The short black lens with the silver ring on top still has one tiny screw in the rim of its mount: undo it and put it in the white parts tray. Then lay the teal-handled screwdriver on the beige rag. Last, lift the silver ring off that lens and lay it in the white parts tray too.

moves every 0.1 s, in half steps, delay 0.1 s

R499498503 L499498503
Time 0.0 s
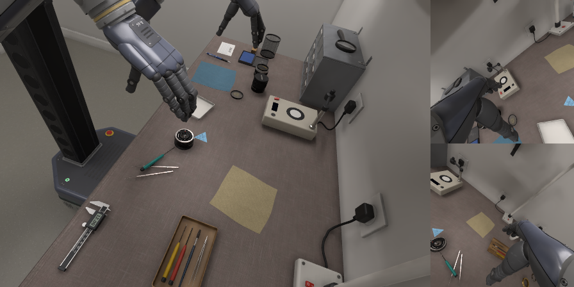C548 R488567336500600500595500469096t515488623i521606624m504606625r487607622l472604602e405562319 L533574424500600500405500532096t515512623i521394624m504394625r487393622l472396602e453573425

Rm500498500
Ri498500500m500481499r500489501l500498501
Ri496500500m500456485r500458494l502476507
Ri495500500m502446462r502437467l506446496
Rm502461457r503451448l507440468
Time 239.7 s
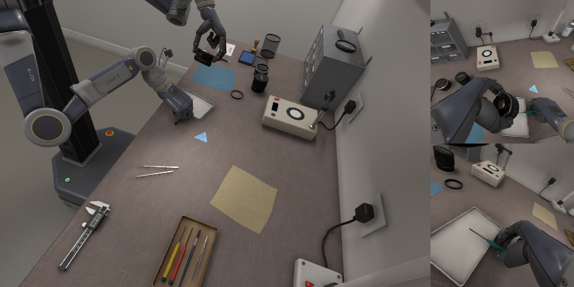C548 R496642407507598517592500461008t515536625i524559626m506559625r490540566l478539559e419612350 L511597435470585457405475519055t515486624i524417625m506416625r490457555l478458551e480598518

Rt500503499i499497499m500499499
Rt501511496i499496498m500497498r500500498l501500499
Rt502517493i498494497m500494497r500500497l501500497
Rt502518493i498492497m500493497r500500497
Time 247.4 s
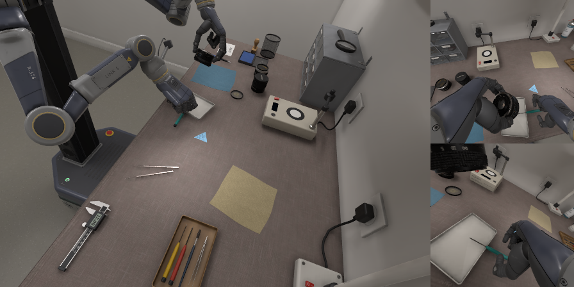C548 R495634406507598517592500461015t517525606i517566608m506544574r490541566l479539560e422609349 L511597435470585457405475519055t515486624i524417625m506416625r490457555l478458551e480598518

Rt500502499i500497499r500499500
R497500499t501505498i501494498m500500497r500500497l500500498
R497506499504498499500t500501500i500499500m500501500r499500500l499500500
R499510498507498497500t500500501i499503501m500500501r500500501l500500501
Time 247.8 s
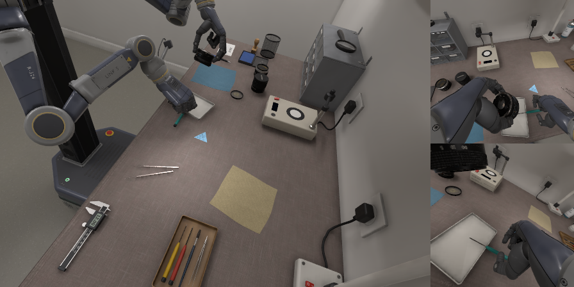C548 R495635406507598518592500461009t517529605i518563607m506544572r490540565l479539559e420610349 L511597435470585457405475519055t515486624i524417625m506416625r490457555l478458551e480598518

R499512496509498496500l500500501e473508491
R499514496509496496500i500502500
R497514497509496496500
R497514497509496496500
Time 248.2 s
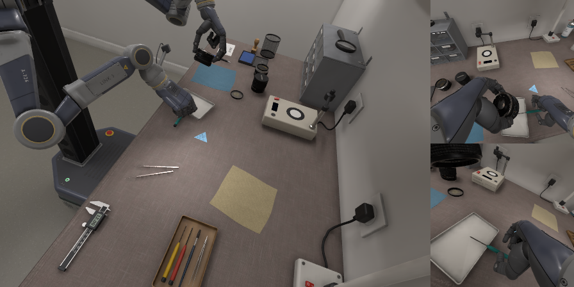C548 R496638406509596525593501463012t517528606i518566608m506543574r490540566l479539560e414612347 L511597435470585457405475519055t515486624i524417625m506416625r490457555l478458551e480598518

R498512501
R501512502
R501512504
R500514504
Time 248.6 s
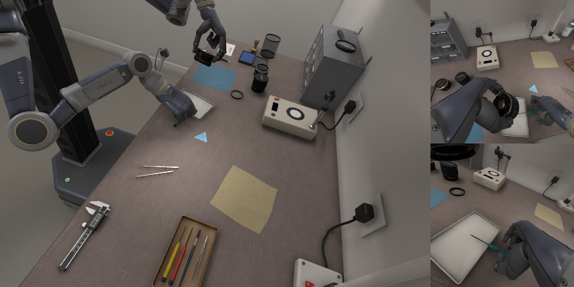C548 R496641406510596527593501465012t517528606i518566608m506543574r490540566l479539560e412614348 L511597435470585457405475519055t515486624i524417625m506416625r490457555l478458551e480598518

R498514505 Lt503459488m501522493
R500514504
R500512504
R499510503
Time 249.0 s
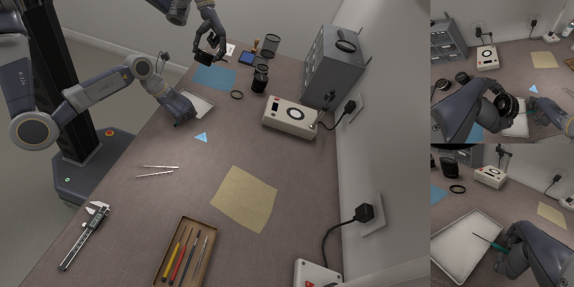C548 R496644407510596527593501464012t517528606i518566608m506543574r490540566l479539560e411615349 L511597435470585457405475519055t515487624i524418625m507417625r490457555l478458551e480598518

R499508503
R498506501
R498502501
hold
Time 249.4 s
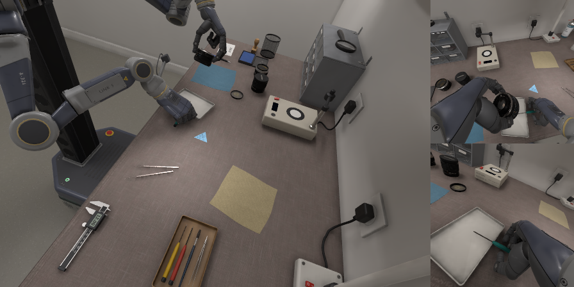C548 R496646408510596527593501464012t517528606i518566608m506543574r490540566l479539560e410615350 L511597435470585457405475519055t515487624i524418625m507417625r490457555l478458551e480598518

hold
Rt500505500i500495500
hold
Ri500495500
Ri500495500
R498498501t500501500i500495500
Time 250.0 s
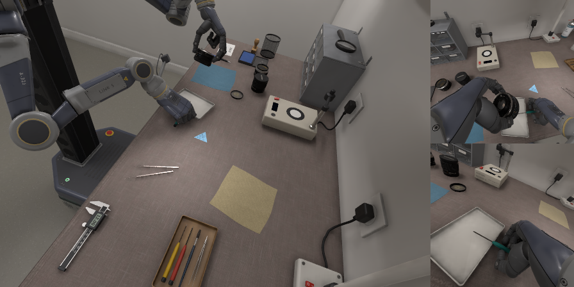C548 R496646408510596527593501464005t517533606i518561608m506543574r490540566l479539560e410615350 L511597435470585457405475519055t515487624i524418625m507417625r490457555l478458551e480598518

Rt501502500i501495500
Rt501503500i501495500
Rt500503500i501495500
Rt500500499i500499499 Lt504458488i497521497
